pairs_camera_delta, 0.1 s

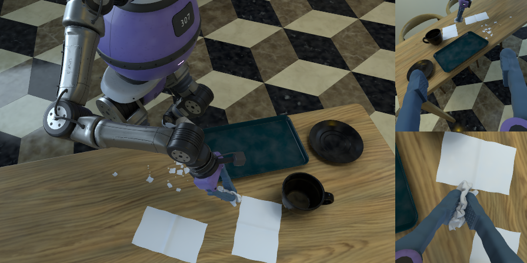R 80 157 877, 50 63 60, -29 77 -57, 2. L 224 -421 1034, -26 94 -24, -96 -22 18, 100. Camera 892, 0 -59 -81

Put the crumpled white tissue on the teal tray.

R: position x=+24 y=-31 z=+16 rotation rx=+0.5 ry=-5.4 rz=-6.6 grip=-1 | L: position x=+0 y=+0 z=+0
